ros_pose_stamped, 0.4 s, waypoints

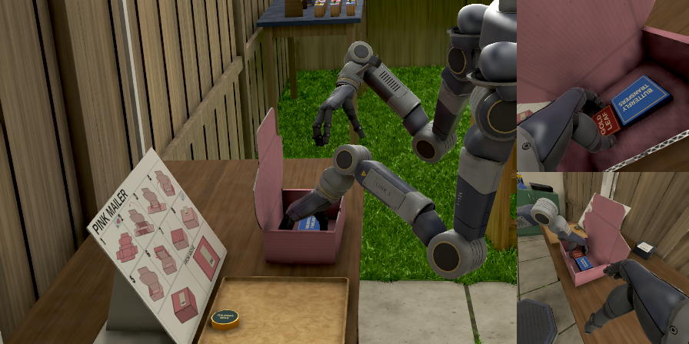R 397 -265 952, -20 38 -90, 78 62 9, 96, tips 15 -12 123, 21 106 124, 4 107 125, -13 107 122, -28 104 102. L 476 28 800, 0 0 -100, -100 6 0, 53, tips 15 -12 124, 21 -80 125, 4 -80 125, -12 -80 122, -27 -76 109. Base. Camera 303 1637 1595, 16 -92 -36, -99 -14 -7
right_pose: {position: {x: 0.3971, y: -0.2654, z: 0.9525}, orientation: {x: -0.417, y: -0.882, z: -0.133, w: 0.177}}
right_gripper: {position: 0.0960}
right_thumb: {thumb_x: 0.0148, thumb_y: -0.0120, thumb_z: 0.1228}
right_index: {index_x: 0.0208, index_y: 0.1055, index_z: 0.1242}
right_middle: {middle_x: 0.0036, middle_y: 0.1067, middle_z: 0.1254}
right_ring: {ring_x: -0.0129, ring_y: 0.1067, ring_z: 0.1216}
right_little: {little_x: -0.0282, little_y: 0.1043, little_z: 0.1023}
left_pose: {position: {x: 0.4755, y: 0.0279, z: 0.7997}, orientation: {x: 0.687, y: -0.727, z: 0.000, w: 0.001}}
left_gripper: {position: 0.0532}
left_thumb: {thumb_x: 0.0151, thumb_y: -0.0118, thumb_z: 0.1244}
left_index: {index_x: 0.0210, index_y: -0.0799, index_z: 0.1254}
left_middle: {middle_x: 0.0043, middle_y: -0.0802, middle_z: 0.1254}
left_ring: {ring_x: -0.0122, ring_y: -0.0802, ring_z: 0.1218}
left_little: {little_x: -0.0270, little_y: -0.0762, little_z: 0.1093}
base: {forward: 0.0000, left: 0.0000, turn_left: 0.000}

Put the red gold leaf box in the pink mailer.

right_pose: {position: {x: 0.3972, y: -0.2656, z: 0.9524}, orientation: {x: -0.417, y: -0.882, z: -0.133, w: 0.176}}
right_thumb: {thumb_x: 0.0156, thumb_y: -0.0117, thumb_z: 0.1229}
right_index: {index_x: 0.0207, index_y: 0.1058, index_z: 0.1246}
right_little: {little_x: -0.0281, little_y: 0.1045, little_z: 0.1021}
left_gripper: {position: 0.0612}
left_thumb: {thumb_x: 0.0153, thumb_y: -0.0068, thumb_z: 0.1245}
left_index: {index_x: 0.0213, index_y: -0.0844, index_z: 0.1256}
left_middle: {middle_x: 0.0041, middle_y: -0.0846, middle_z: 0.1256}
left_ring: {ring_x: -0.0123, ring_y: -0.0853, ring_z: 0.1218}
left_little: {little_x: -0.0269, little_y: -0.0812, little_z: 0.1093}
base: {forward: -0.0001, left: -0.0002, turn_left: 0.000}
